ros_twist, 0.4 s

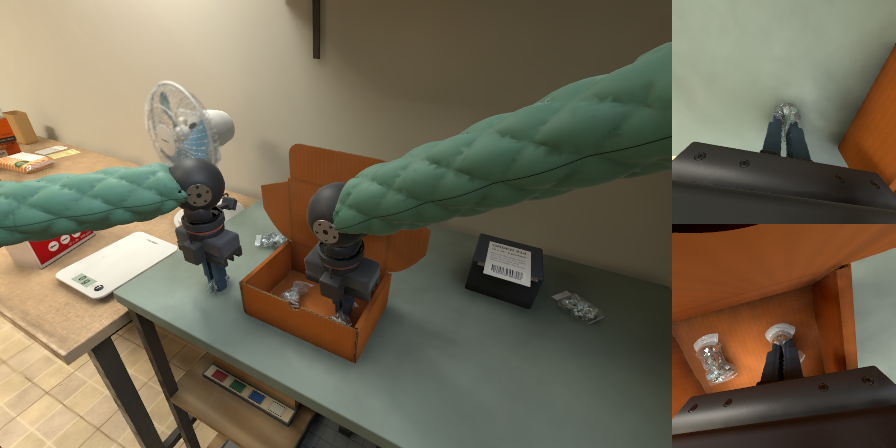R 686 73 21, 14 -1 -99, 0 -100 1, 3. L 634 324 12, 0 0 -100, 1 -100 0, 8. Base. Camera 307 -101 452, 76 39 -52, 47 -88 3

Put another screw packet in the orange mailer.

right_twist: {linear: {x: 0.001, y: 0.000, z: 0.001}, angular: {x: 0.00, y: 0.00, z: 0.00}}
right_gripper: {position: 0.030}
left_twist: {linear: {x: 0.000, y: 0.000, z: 0.000}, angular: {x: 0.00, y: 0.00, z: 0.00}}
left_gripper: {position: 0.008}
cmd_vel: {linear: {x: 0.000, y: 0.000}, angular: {z: 0.000}}
